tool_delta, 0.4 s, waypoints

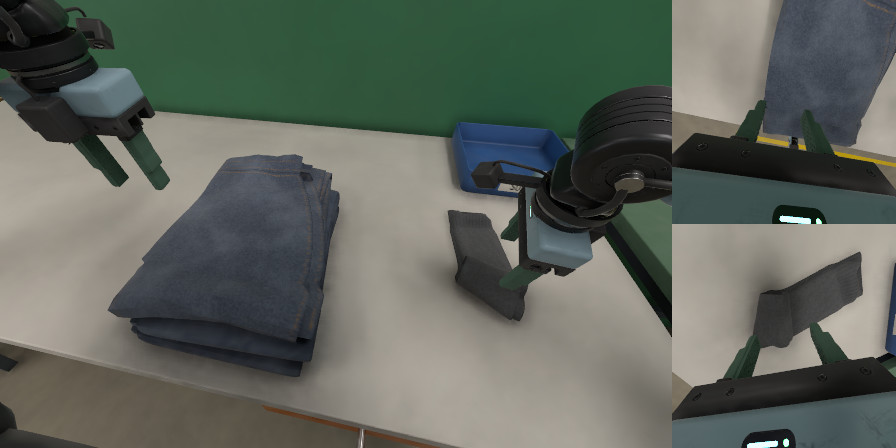R 254 316 247, 7 97 22, 31 -23 92, 70. L -253 204 289, 3 100 8, 99 -2 -15, 50. Base. Head 10 45. Camera 1223, 0 71 71, 100 0 0

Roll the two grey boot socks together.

R496484495496500503500 L500500500 B500500500 E500500
